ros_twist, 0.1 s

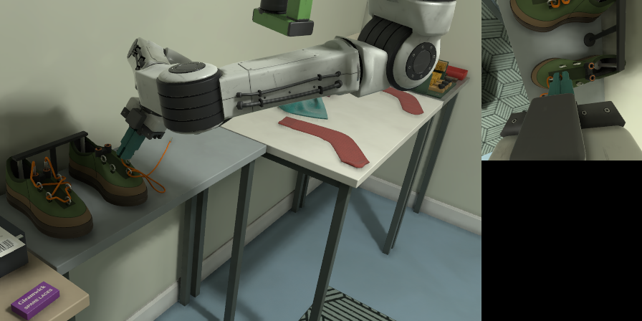R 749 326 122, 18 43 -89, 88 33 34, 5. Camera -203 718 664, 70 -54 -47, -56 -82 10

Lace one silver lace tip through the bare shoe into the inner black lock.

twist: {linear: {x: 0.021, y: 0.024, z: -0.042}, angular: {x: 0.00, y: 0.00, z: 0.00}}
gripper: {position: 0.000}
